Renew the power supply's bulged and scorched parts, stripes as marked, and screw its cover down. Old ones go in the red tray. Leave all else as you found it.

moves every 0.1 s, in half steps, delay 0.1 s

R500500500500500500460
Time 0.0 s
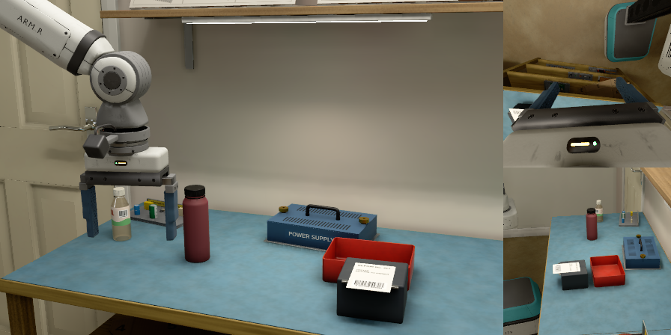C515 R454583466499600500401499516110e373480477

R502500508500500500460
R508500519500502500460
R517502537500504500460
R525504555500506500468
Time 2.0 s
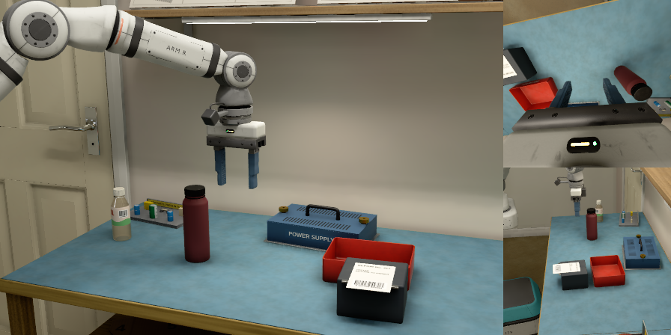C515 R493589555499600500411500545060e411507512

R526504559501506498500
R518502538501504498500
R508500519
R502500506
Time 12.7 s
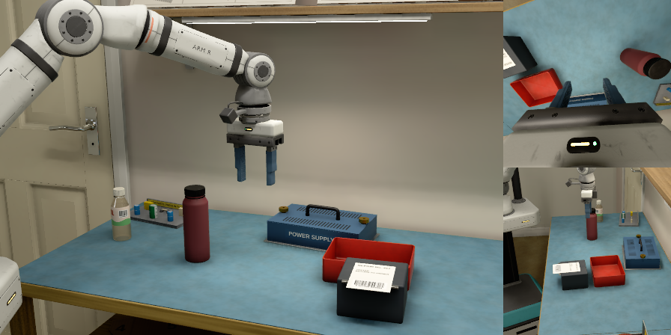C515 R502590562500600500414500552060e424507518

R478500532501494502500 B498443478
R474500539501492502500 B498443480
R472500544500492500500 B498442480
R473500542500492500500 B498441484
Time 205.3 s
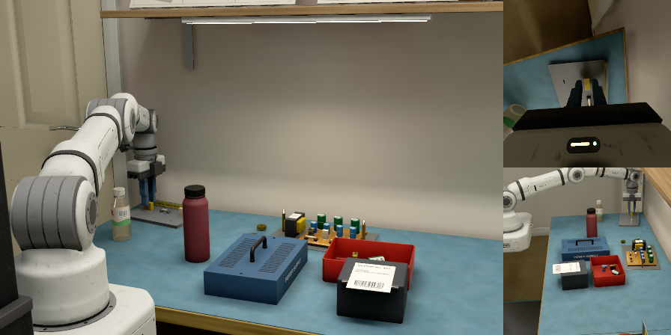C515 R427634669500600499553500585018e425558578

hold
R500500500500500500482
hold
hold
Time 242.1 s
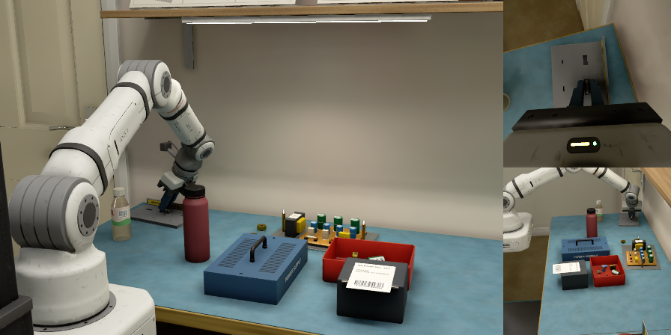C515 R438636663453584528552500585012e445537569

R499498498
R499498498500500500488
hold
hold
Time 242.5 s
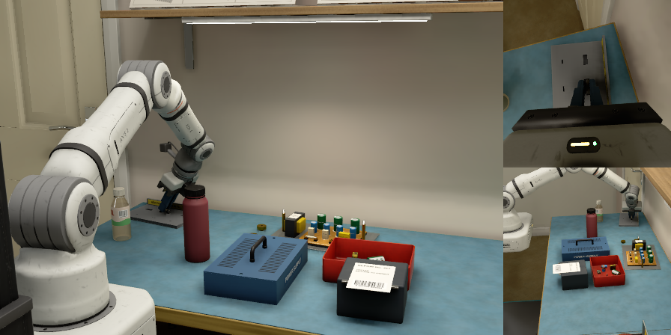C515 R437636662453584528552500585006e445537569

hold
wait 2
R500486500
R502470499
R505450496501498498500
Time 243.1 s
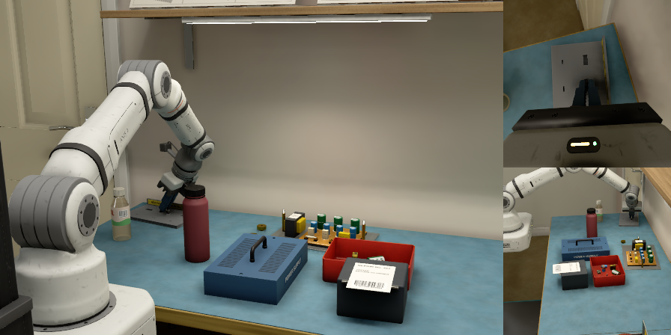C515 R437635663453584528552500585004e445537569

R510438493503492495500
R523442485505482488500
R539458476509472481500
R556478464511460474500
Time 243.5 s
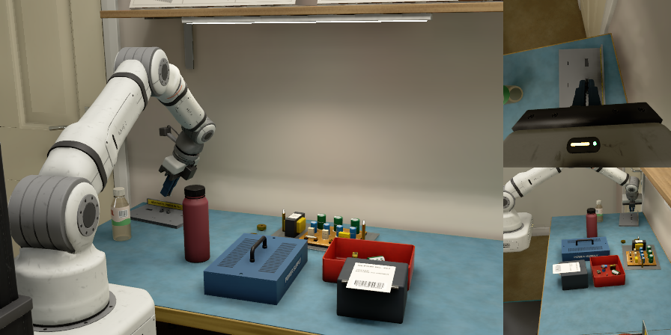C515 R440623661455585527546496589004e445529565

R572494455511448467500
R583502450512438463500
R588502446509434462500
R590502444507432462500
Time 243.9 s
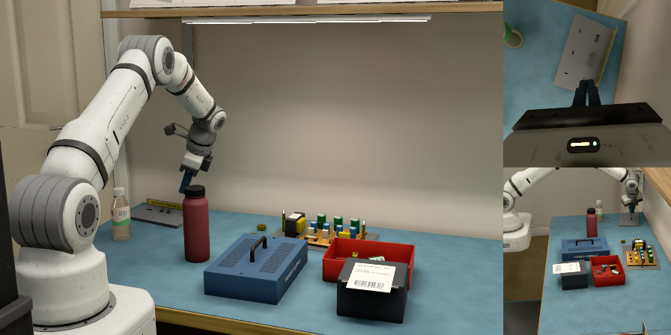C515 R455621652467592521508481598004e449524561

R590502444504428463500
R590502446500428465500
R590502446498428467500
R590500444495426470500
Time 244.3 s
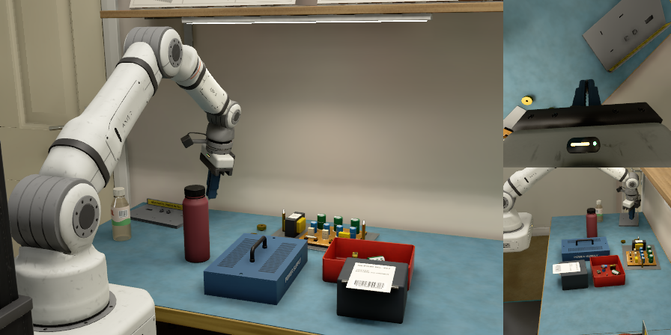C515 R475621640484598511452482586004e453520556

R590500444491426471500
R590500444487426472500
R590500446484426474500
R590500446480426477500
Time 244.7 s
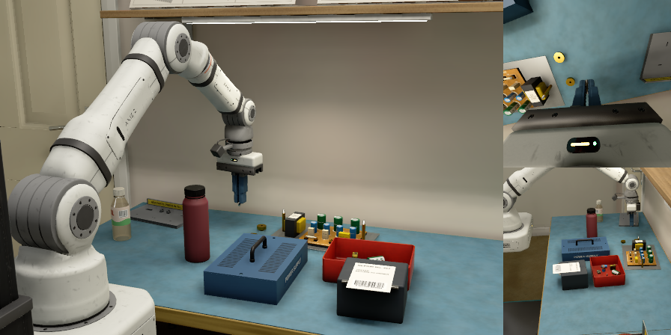C515 R495621627501600502411501546004e458518553

R590500444477426480500
R590498444475428480500
R590496446471428481500
R588498446468428485500
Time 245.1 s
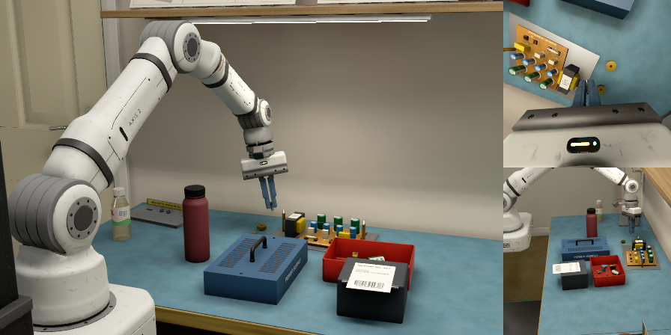C515 R514621615519598491402518490004e463517550

R590498446466430485500
R588496446463434488500
R582496448461438489500
R572498455466446491500
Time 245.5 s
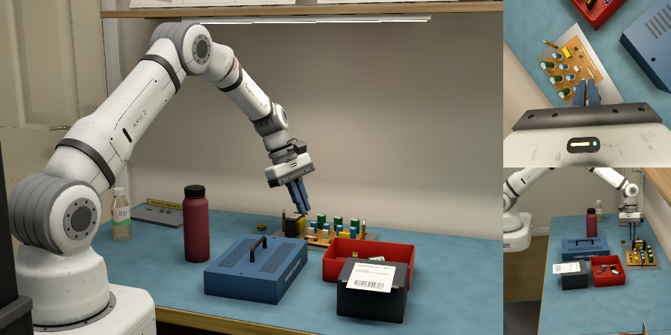C515 R534620603535592482424517438004e468519547

R558500464471456494500
R542506473478468496500
R528518483484480496500
R514536492491490498500
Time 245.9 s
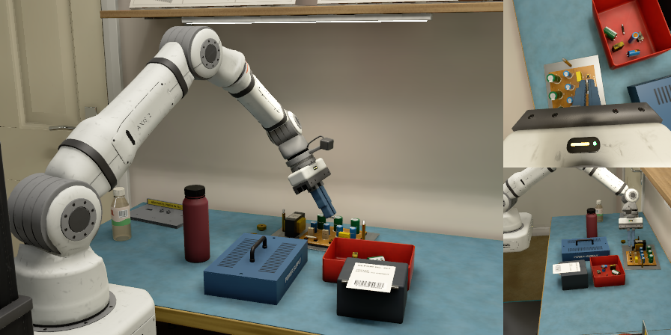C515 R547621595546585476450503413004e473520546

R505552496
R500548500
R498532501
R498514501
